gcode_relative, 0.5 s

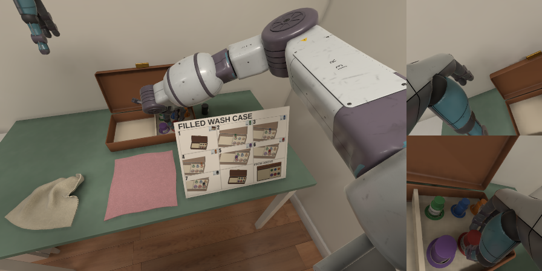R 804 -142 69, 1 -2 -100, 64 -77 2, 30, tips 21 32 153, 30 82 155, 5 82 154. L 850 171 476, 0 0 -100, -100 0 0, 119, tips 22 14 152, 30 -130 154, 6 -130 154. Base. Head -23 48. Camera 182 -31 653, 62 -26 -74, -39 -92 0

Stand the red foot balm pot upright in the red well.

T1 G91 G1 X0.3 Y0.3 Z-2.9 A0.0 B0.0 C0.0 S14.9
